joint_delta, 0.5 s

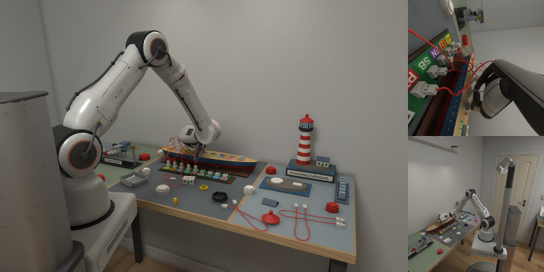R joints 35 41 104 85 65 146, 733 -221 78, 76 -18 -62, 39 89 21, 0, tips 21 54 154, 26 80 157, 9 64 89, -14 61 79, -31 59 72. Torso joints 554. Base. Camera -575 -410 534, 95 11 -29, 11 -99 -2

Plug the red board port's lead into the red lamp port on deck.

R502506498499505499500t505511494i502488492m500499505r500498506l501498505
